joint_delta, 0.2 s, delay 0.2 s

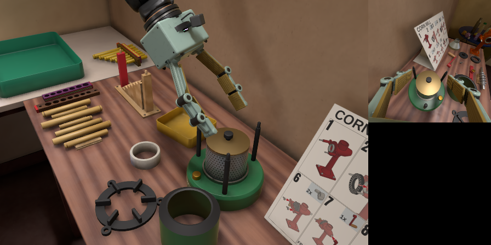R joints 9 45 102 -80 37 -50, 883 -338 988, 24 -64 -73, -94 -35 0, 122. Torso joints 155. Camera 480 -800 1397, 44 69 -58, 84 -54 0

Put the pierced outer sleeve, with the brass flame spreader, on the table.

R507545498436487575500
